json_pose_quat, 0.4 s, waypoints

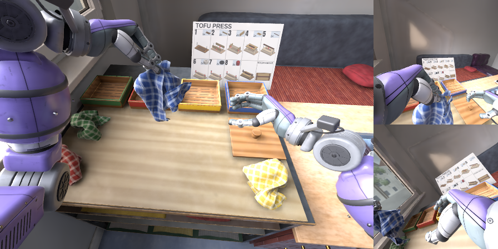R 480 -127 231, 20 93 -30, 98 -19 6, 60, tips 15 9 124, 21 84 125, 4 85 125, -12 85 122. L 500 66 351, 1 -66 -75, -98 14 -14, 0, tips 14 -40 125, 22 -50 126, 5 -51 126, -13 -47 122. Base. Head 0 50. Camera 172 0 539, 64 0 -77, 0 -100 0
{"right": {"position": [0.480, -0.127, 0.231], "rotation": [0.354, -0.611, -0.528, -0.472], "gripper": 0.060, "thumb": [0.015, 0.009, 0.124], "index": [0.021, 0.084, 0.125], "middle": [0.004, 0.085, 0.125], "ring": [-0.012, 0.085, 0.122]}, "left": {"position": [0.500, 0.066, 0.351], "rotation": [0.219, 0.595, -0.724, 0.274], "gripper": 0.000, "thumb": [0.014, -0.040, 0.125], "index": [0.022, -0.050, 0.126], "middle": [0.005, -0.051, 0.126], "ring": [-0.013, -0.047, 0.122]}, "base": [0.000, 0.000, 0.000], "head": [0.002, 0.872]}

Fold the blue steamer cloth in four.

{"right": {"thumb": [0.015, 0.010, 0.124]}, "left": {"thumb": [0.022, -0.083, 0.098], "index": [0.017, -0.022, 0.111], "middle": [0.005, -0.037, 0.117], "ring": [-0.013, -0.047, 0.121]}, "head": [0.001, 0.872]}
